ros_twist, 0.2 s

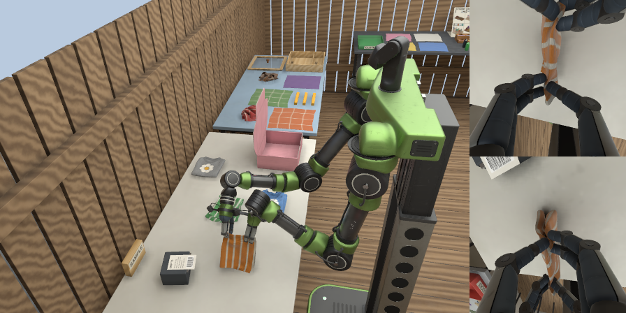R 588 134 158, 1 20 -98, 0 -98 -20, 0, tips 0 -6 141, 12 8 144, -12 7 144. L 490 135 158, 21 19 -96, 1 -98 -20, 0, tips 0 6 141, 12 -10 145, -12 -10 144. Base. Camera 214 1161 1299, 24 -79 -56, -97 -24 -7

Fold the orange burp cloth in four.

right_twist: {linear: {x: 0.002, y: -0.070, z: -0.035}, angular: {x: 0.13, y: 0.01, z: 0.00}}
right_gripper: {position: 0.000}
right_thumb: {thumb_x: 0.000, thumb_y: 0.000, thumb_z: 0.000}
right_index: {index_x: 0.000, index_y: 0.000, index_z: 0.000}
right_middle: {middle_x: 0.000, middle_y: 0.000, middle_z: 0.000}
left_twist: {linear: {x: -0.002, y: -0.072, z: -0.035}, angular: {x: 0.13, y: 0.06, z: 0.03}}
left_gripper: {position: 0.000}
left_thumb: {thumb_x: 0.000, thumb_y: 0.000, thumb_z: 0.000}
left_index: {index_x: 0.000, index_y: 0.000, index_z: 0.000}
left_middle: {middle_x: 0.000, middle_y: 0.000, middle_z: 0.000}
cmd_vel: {linear: {x: 0.000, y: 0.000}, angular: {z: 0.00}}
